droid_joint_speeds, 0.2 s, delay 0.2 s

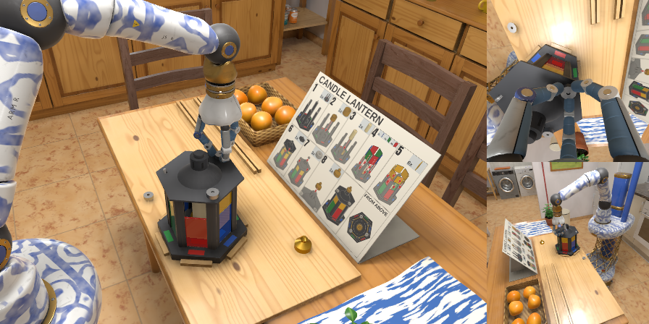R joints -23 36 -41 87 24 67 42, 558 -38 204, -2 0 -100, 43 -90 -1, 18, tips 0 -16 145, 16 5 145, -14 11 146. Torso joints 499. Base. Camera -13 -538 763, 63 48 -61, 62 -78 3

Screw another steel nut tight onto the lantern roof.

[-0.02, 0.01, -0.04, 0.00, 0.03, 0.01, 0.19, 0.98, 0.000, 0.000, 0.000, 0.000, 0.005, 0.000, -0.005, -0.007, 0.000, 0.000, 0.000, 0.000, 0.00]
